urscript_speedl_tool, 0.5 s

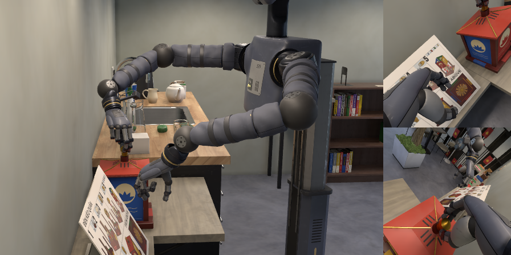R -227 468 1640, 3 100 -6, 47 -7 -88, 20, tips 14 29 124, 24 64 125, 7 65 125, -10 40 59, -21 39 53. L -99 532 1353, 3 99 13, 97 0 -26, 44, tips 15 -17 124, 23 -76 126, 6 -77 126, -10 -40 66, -22 -39 59. Base. Camera 735, 0 23 97, 100 -1 0

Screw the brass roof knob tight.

speedl(in_tool([0.003, 0.000, 0.000, 0.00, -0.07, 0.95]), a=5) # right
rq_move(188) # right
set_thumb([-0.005, -0.043, 0.013]) # right
set_index([0.004, 0.022, 0.005]) # right
set_middle([0.001, 0.023, 0.006]) # right
set_ring([0.000, 0.000, 0.000]) # right
set_little([0.000, 0.000, 0.000]) # right
speedl(in_tool([0.000, 0.000, 0.000, 0.00, 0.00, 0.00]), a=5) # left
rq_move(139) # left
set_thumb([0.000, 0.000, 0.000]) # left
set_index([0.000, 0.000, 0.000]) # left
set_middle([0.000, 0.000, 0.000]) # left
set_ring([0.000, 0.000, 0.000]) # left
set_little([0.000, 0.000, 0.000]) # left
set_base([0.000, 0.000, 0.000])
